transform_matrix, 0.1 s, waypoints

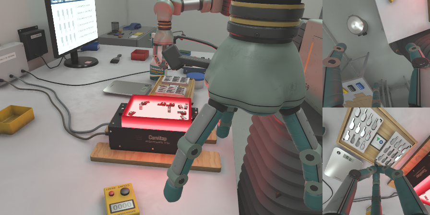R 516 -458 191, 0 2 -100, 7 100 2, 0, tips 0 -7 147, 7 6 147, -6 4 147. L 398 389 326, 0 0 -100, 0 -100 0, 142, tips 0 82 147, 71 -41 147, -71 -41 147. Base. Camera 477 626 517, 4 -89 -45, -100 -5 2
right matrix: -0.998 0.068 0.001 0.516 0.068 0.998 0.017 -0.458 0.000 0.017 -1.000 0.191; gripper: 0.000; thumb: 0.000 -0.007 0.147; index: 0.007 0.006 0.147; middle: -0.006 0.004 0.147
left matrix: 1.000 0.001 -0.002 0.398 0.001 -1.000 -0.001 0.389 -0.002 0.001 -1.000 0.326; gripper: 0.142; thumb: 0.000 0.082 0.147; index: 0.071 -0.041 0.147; middle: -0.071 -0.041 0.147
base: 0.000 0.000 0.000

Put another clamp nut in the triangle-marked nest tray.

right matrix: -0.843 0.539 0.004 0.506 0.539 0.842 0.017 -0.533 0.006 0.016 -1.000 0.146; thumb: 0.000 0.005 0.141; index: -0.007 -0.005 0.137; middle: 0.007 -0.005 0.138
left matrix: 1.000 0.001 -0.002 0.398 0.001 -1.000 0.000 0.389 -0.002 0.000 -1.000 0.327
base: 0.001 0.001 -0.001
